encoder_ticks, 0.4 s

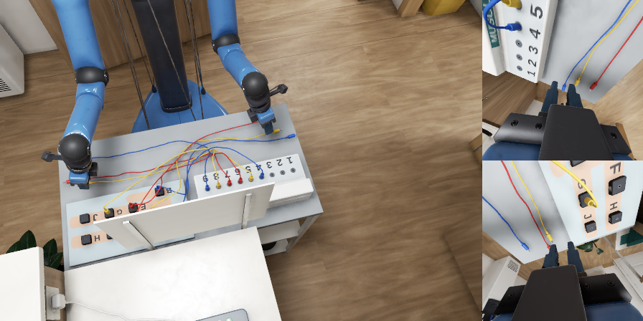R joints 7 23 92 -14 -112 -92, 561 -322 128, 2 -22 -98, 98 -18 6, 21. L joints 4 10 112 -13 -112 -91, 502 295 137, 16 23 -96, -97 -14 -19, 21. Torso joints 720. Base. Camera 1074 27 1248, -39 12 -91, 24 97 3
2126,2311,3095,1894,776,1006,21,2096,2161,3327,1897,778,1015,21,720,0,0,2048

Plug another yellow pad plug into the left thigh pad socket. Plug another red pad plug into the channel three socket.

2029,2243,3110,1696,805,980,21,1986,2073,3354,1685,796,977,21,720,0,0,2048
